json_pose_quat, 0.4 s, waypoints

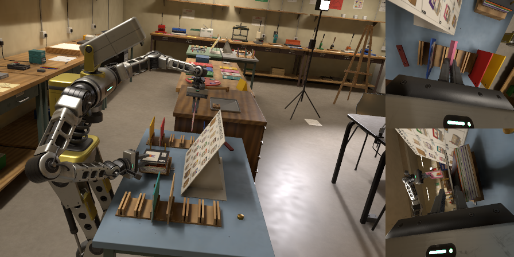R 300 -78 91, 52 84 -11, 0 -13 -99, 23. L 485 298 220, -4 -20 -98, -100 -2 4, 4. Base. Camera 511 -1387 742, -1 94 -35, 99 5 10
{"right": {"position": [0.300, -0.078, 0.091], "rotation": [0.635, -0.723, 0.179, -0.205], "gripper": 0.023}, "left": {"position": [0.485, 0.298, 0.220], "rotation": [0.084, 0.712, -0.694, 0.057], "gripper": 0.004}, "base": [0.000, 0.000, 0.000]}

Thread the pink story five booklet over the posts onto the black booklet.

{"right": {"position": [0.291, -0.109, 0.100], "rotation": [0.636, -0.722, 0.179, -0.205], "gripper": 0.022}, "left": {"position": [0.429, 0.211, 0.233], "rotation": [0.336, 0.707, -0.621, -0.041], "gripper": 0.000}}
